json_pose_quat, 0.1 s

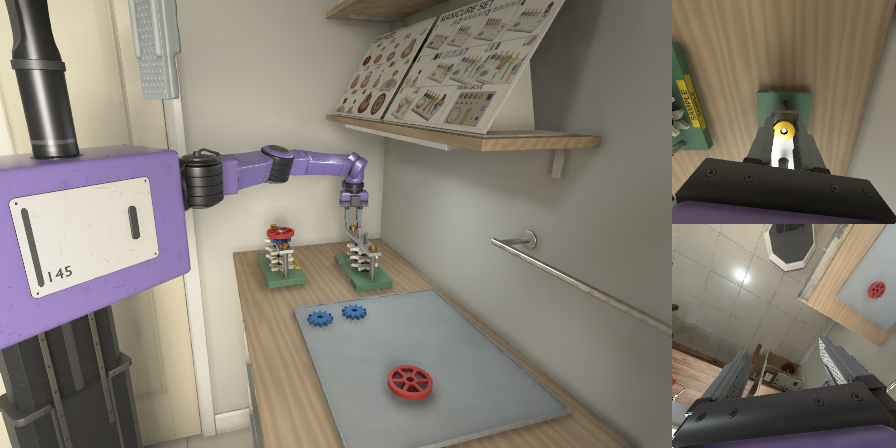R 508 -166 581, 0 0 -100, 0 100 0, 94. L 87 861 143, 0 0 -100, 77 64 0, 29. Base. Camera 764 -285 572, -52 80 -30, 84 55 1
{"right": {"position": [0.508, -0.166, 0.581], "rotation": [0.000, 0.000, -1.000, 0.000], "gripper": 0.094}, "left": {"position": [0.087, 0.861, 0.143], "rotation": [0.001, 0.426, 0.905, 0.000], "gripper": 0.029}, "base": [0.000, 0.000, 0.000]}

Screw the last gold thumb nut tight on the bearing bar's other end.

{"left": {"position": [0.087, 0.862, 0.143], "rotation": [0.001, 0.691, 0.723, 0.000], "gripper": 0.023}}
